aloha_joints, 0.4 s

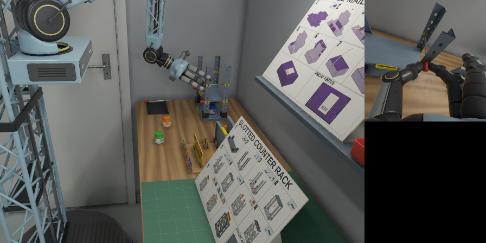R joints -32 58 14 118 59 -67 53, 668 315 1001, 84 -21 -51, -1 -93 36, 9, tips 0 -17 175, 30 97 176, 0 16 177, -30 95 176. Torso joints 714. Base. Camera 349 -1068 1509, 15 88 -45, 99 -15 3
[-0.558, 1.004, 0.250, 2.058, 1.028, -1.161, 0.919, 0.06, 0.000, -0.017, 0.175, 0.030, 0.097, 0.176, 0.000, 0.016, 0.177, -0.030, 0.095, 0.176, 0.714, 0.000, 0.000, 0.000]

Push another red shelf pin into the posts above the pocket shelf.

[-0.558, 1.004, 0.250, 2.058, 1.027, -1.162, 0.919, 0.08, 0.000, -0.018, 0.175, 0.030, 0.096, 0.176, 0.000, 0.017, 0.178, -0.030, 0.095, 0.176, 0.714, 0.000, 0.000, 0.000]
